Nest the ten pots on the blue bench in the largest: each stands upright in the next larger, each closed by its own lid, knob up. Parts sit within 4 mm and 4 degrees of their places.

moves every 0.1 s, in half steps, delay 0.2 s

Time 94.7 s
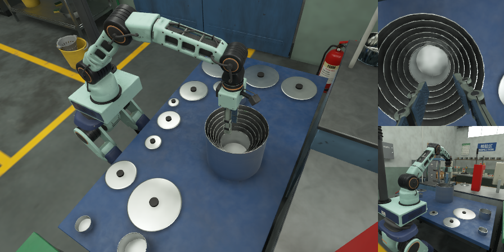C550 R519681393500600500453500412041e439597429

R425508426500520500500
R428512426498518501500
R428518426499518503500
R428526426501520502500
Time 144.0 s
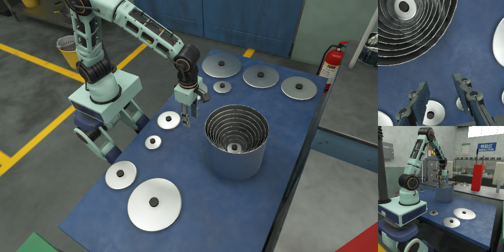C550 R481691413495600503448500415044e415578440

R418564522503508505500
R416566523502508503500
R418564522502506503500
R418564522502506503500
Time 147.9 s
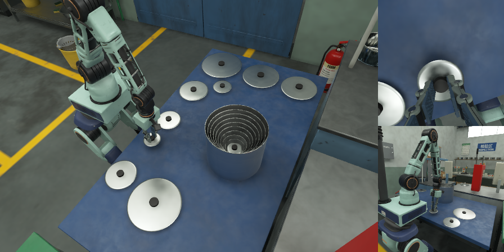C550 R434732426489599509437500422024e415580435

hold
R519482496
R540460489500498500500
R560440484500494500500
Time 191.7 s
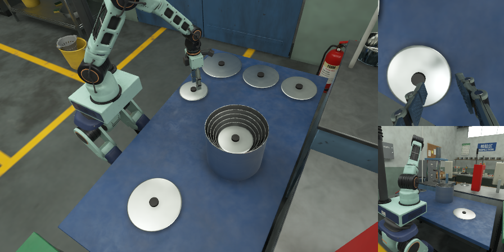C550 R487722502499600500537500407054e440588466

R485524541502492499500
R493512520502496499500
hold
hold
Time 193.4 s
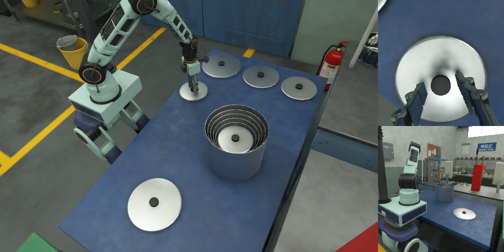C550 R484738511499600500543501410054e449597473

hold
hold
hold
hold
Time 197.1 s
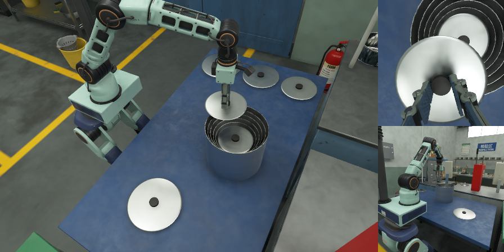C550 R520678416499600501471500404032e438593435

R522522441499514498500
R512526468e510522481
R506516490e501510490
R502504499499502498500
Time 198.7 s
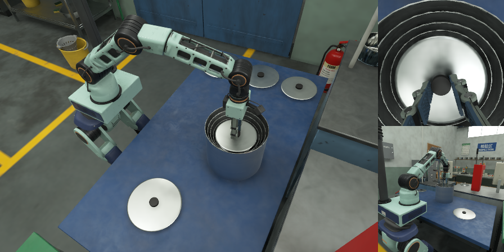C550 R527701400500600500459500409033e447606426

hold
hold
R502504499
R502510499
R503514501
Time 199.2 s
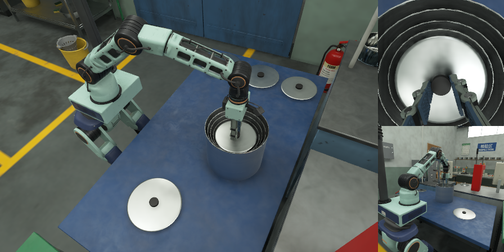C550 R526701400500600500459500409033e447606426

R501510502
R500504500
hold
hold
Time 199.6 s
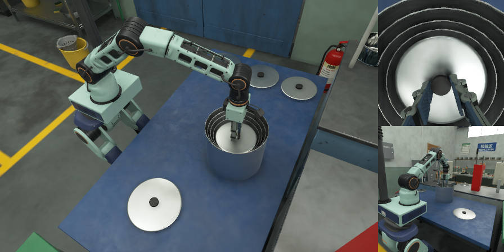C550 R527703400500600500459500409033e447607426

R500502500501500502515
hold
hold
hold
hold
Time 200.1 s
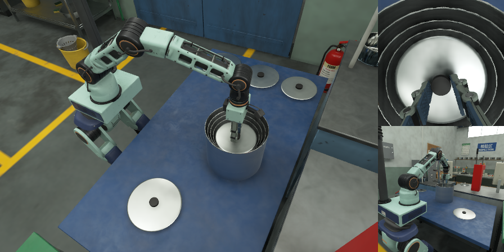C550 R527704400500600501459500409045e448607426

hold
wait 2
R500472500
R500442500
R498414501
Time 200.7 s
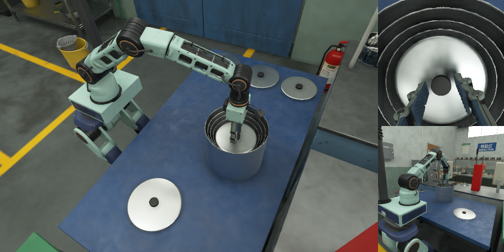C550 R527703400499600501459500409048e448607426

R500406500
R500420500
R500446500
R500476500
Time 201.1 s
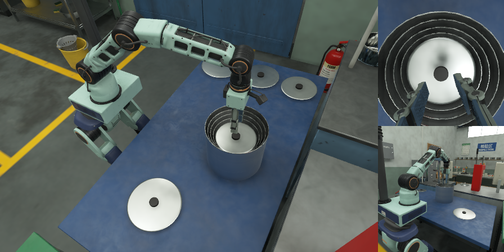C550 R527683400500600500459500409048e445602429

hold
hold
R500500500
hold
B500501500
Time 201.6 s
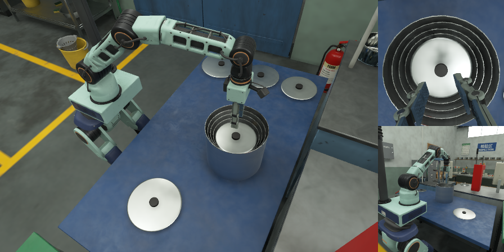C550 R527680400500600501459500409048e445602429

B500504500
B500508500
B499512500
B499516500
B500520500
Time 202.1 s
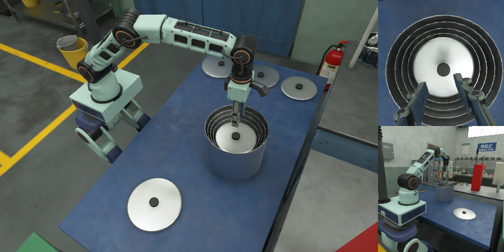C550 R528680403500600501459500409048e446602432

B500523500
B500526500
B500528501
B500531501
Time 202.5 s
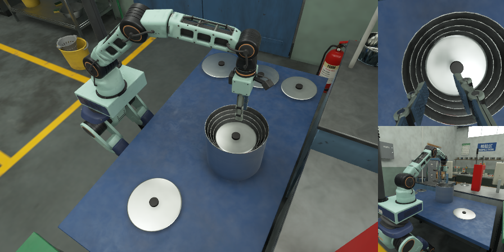C550 R533680411500600501459500409048e451602440

B500534500
B500536500
B500536500
B500537500
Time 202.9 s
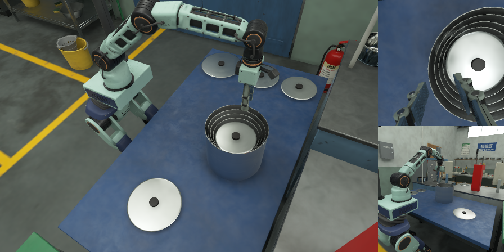C550 R541680424500600501459500409048e459602453

B499538500
B499538501
B500537501
B500537500
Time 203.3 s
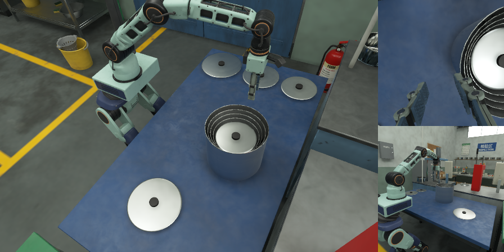C550 R548680437500600501459500409048e465602463

B500535500
B500534500
B500531500
B500529500
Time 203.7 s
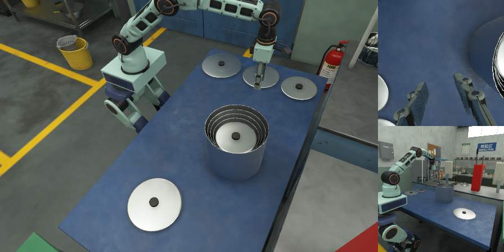C550 R556680450500600500460500409048e473602477

B500526500
B500523500
B500519500
B499515501
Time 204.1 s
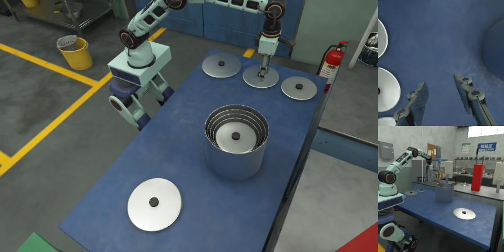C550 R564680462500600500460500409048e481602490

B499512501
B500508500
hold
hold
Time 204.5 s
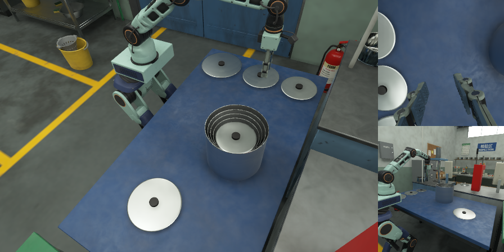C550 R566680467500600500460500408048e484602495

hold
hold
R519516512498498497508
R539532524496494493500
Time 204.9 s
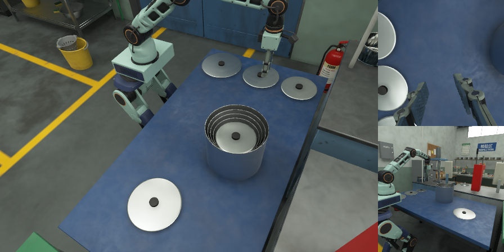C550 R566680467500600500460500408048e484602495

R559548538496492489500
R570560545495490487500
R574564550494488485500
R577564550495488482500
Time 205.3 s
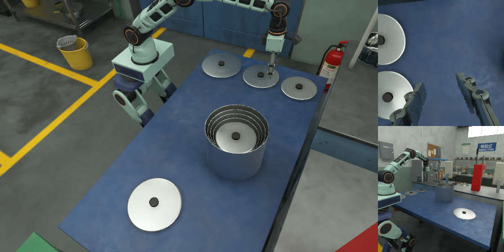C550 R578690474507600498465500406056e489606498

R574562550495490482500
R576562549495490482500
R576564549495490482500
R576564549495488482500
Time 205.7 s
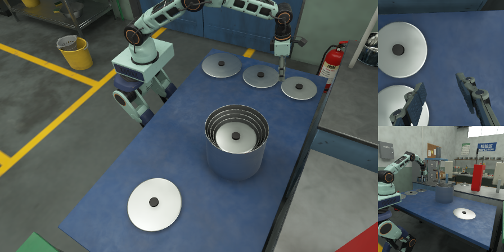C550 R594703485519598495473500404056e497614503

R577562550496488481500
R577562550497490483500
R573560548497490483500
R569556544497490483500
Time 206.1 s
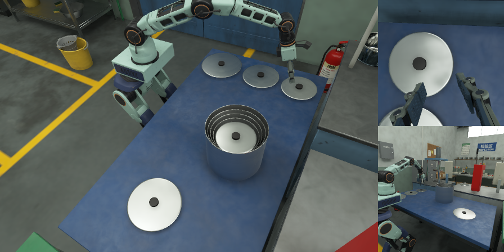C550 R609716494529595494480500402056e503623507

R551542533497492486500
R536528523499494489500
R519512510
R506504503
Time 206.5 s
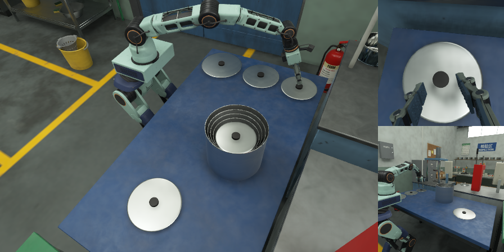C550 R622727503539592494486500401056e510639513

hold
hold
R501518495
R502534492
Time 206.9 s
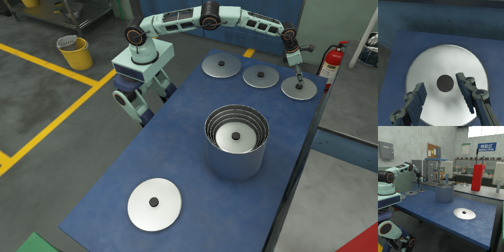C550 R623727504540591495487500401056e511640513

R502542492
R502538496
R502528499
R500520500
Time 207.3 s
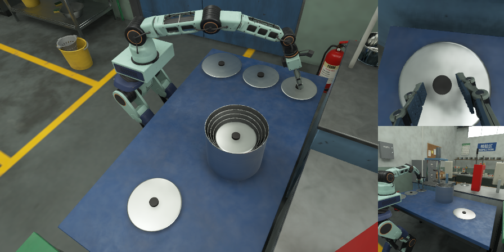C550 R623735502540591495487500401056e512646513

R500510500
hold
hold
R500498500500500500470
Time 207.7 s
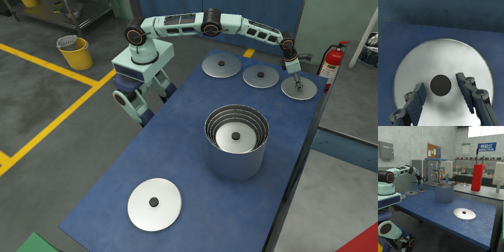C550 R624738502540591495487500401056e512648513

hold
R500500500
hold
hold
hold
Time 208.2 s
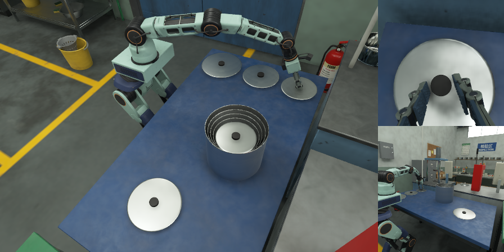C550 R624738502540591495487500401037e512648513

hold
hold
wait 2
R500486500
R500472500
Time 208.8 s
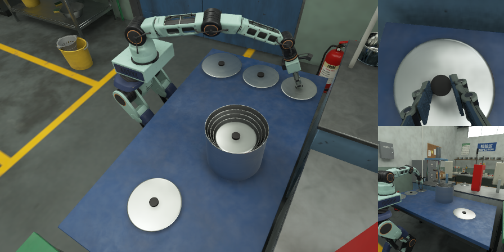C550 R624738502540591495487500401034e512648513

R500464500
R498472501
R500484500
hold
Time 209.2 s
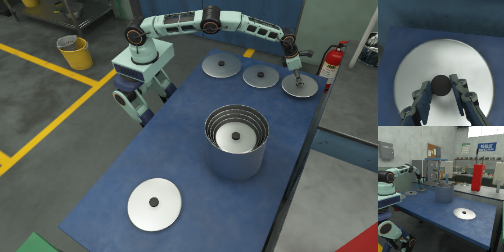C550 R623733503540591495487500401034e511644513

hold
hold
R484484484500504500500
R466468464500508500500
R449450446500510500500
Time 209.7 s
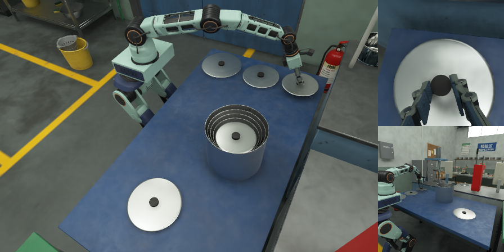C550 R623732502540591495486500401034e511641512

R439444438500512500500
R436442433501514502500
R433440430499516503500e452426468
R433440430499516503500e449432471
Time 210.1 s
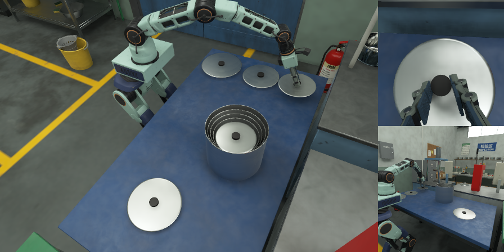C550 R612721490541591491478500402034e502621505

R436440433501514502500e450438478
R435440431501514502500
R435440431501516502500
R434440432500516500500
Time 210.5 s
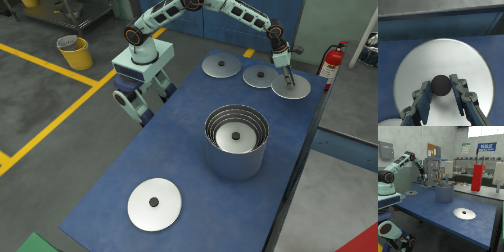C550 R597708475539591486467500406034e490606500

R434440432498514501500
R435442431499514503500
R435442431501516502500
R434442432500516500500
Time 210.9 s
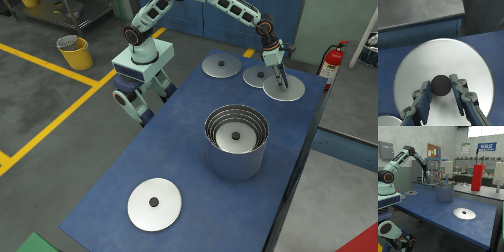C550 R584697462537591482458500409034e481598498

R433442430500516500500
R432452429501516502500
R430464425501516502500
R426476423498516501500
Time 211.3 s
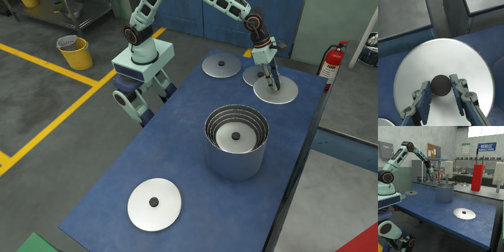C550 R570684447535591478447500415034e471590496

R422486420498518501500
R422492420500518500500
R424492419500518500500
R422494420498518501500
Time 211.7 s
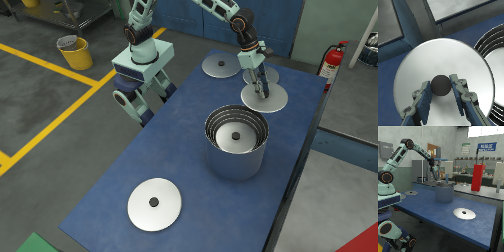C550 R554678430531591474437500422034e462587494

R423496422498518501500
R424500424500516500500
R433506430500514500500
R452520449498512501500
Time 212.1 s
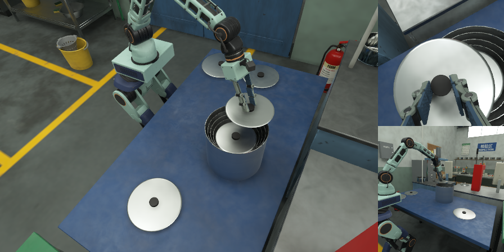C550 R537677413528591470427500432034e457586491

R475526473
R491518492
R497506499500502500500
hold
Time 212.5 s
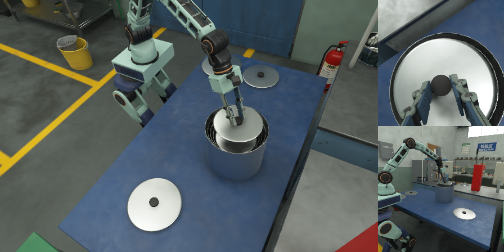C550 R526681402525591468422499438034e455587486

R501498502500500500500
R500498500
hold
R500504500500500500509
R500518500
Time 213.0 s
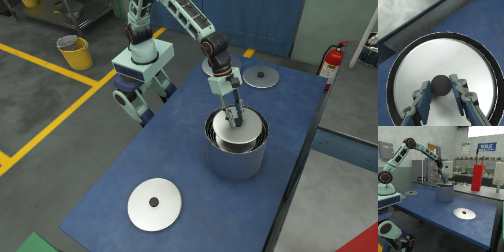C550 R526682401525591468421499438034e455587486

R499536503e499508487
R499552503e500512484
R498556501501500497500e507514484
R501548502e508512486
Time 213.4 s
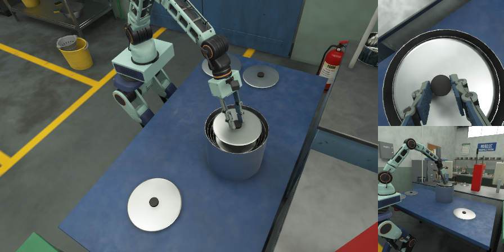C550 R526687402525591468421499438035e455589484

R500532500
R498514501
hold
R500498500
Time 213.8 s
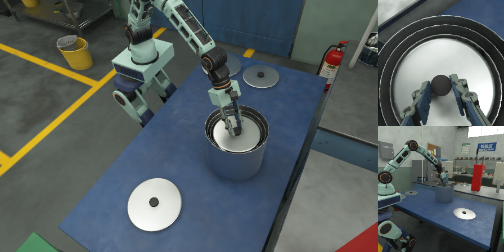C550 R526697402526591468421500438035e456591482

hold
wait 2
R500504500498500501500
R500510500
R500512500
